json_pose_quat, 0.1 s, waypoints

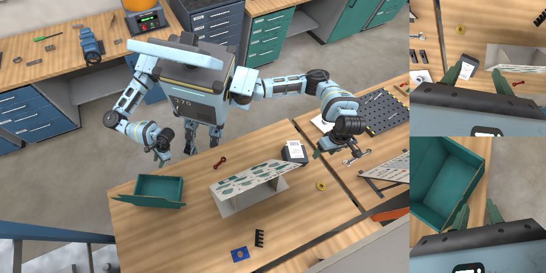R 405 -94 129, 39 -24 -89, -50 -87 2, 40. L 187 665 333, 8 3 -100, 56 -83 2, 69. Base. Camera 697 330 1151, -45 -20 -87, -34 94 -4
{"right": {"position": [0.405, -0.094, 0.129], "rotation": [0.070, 0.939, -0.249, 0.227], "gripper": 0.040}, "left": {"position": [0.187, 0.665, 0.333], "rotation": [0.005, -0.955, -0.292, -0.043], "gripper": 0.069}, "base": [0.000, 0.000, 0.000]}

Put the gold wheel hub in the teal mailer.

{"right": {"position": [0.405, -0.095, 0.128], "rotation": [0.070, 0.940, -0.245, 0.229]}, "left": {"position": [0.168, 0.712, 0.296], "rotation": [0.005, -0.943, -0.331, -0.028], "gripper": 0.072}, "base": [0.000, 0.000, 0.001]}
